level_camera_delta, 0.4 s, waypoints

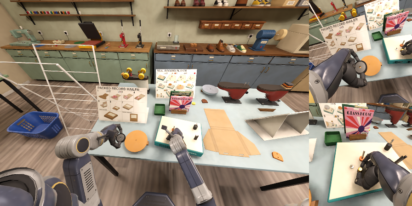R 109 666 374, -34 89 30, 68 1 74, 10, tips 18 29 107, 18 64 108, 6 44 65, -10 42 58, -22 41 52. L -172 501 263, 37 93 5, 12 0 -99, 27, tips 16 -19 107, 17 -75 108, 6 -45 62, -10 -43 56, -22 -42 51. Base. Camera 737, 0 69 73, 100 0 0

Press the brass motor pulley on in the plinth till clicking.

R500451500500500499499t499499500i500501500m500499508r501497505l501499505 L517505509500500500485t500492498i500508497m500501501r500500500l501501501 B500501500
